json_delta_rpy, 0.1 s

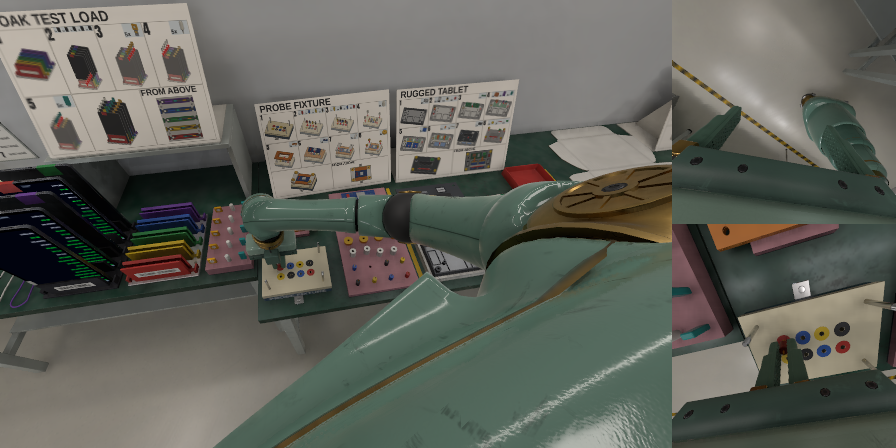R 459 -136 44, 1 0 -100, -49 -87 0, 10. L 321 471 254, 0 0 -100, 0 -100 0, 110. Base. Head -38 53. Camera 96 -45 680, 47 -37 -80, -62 -79 0

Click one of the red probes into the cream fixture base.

{"right": {"position": {"x": -0.1, "y": 0.0, "z": -3.6}, "grip": 0.00}}
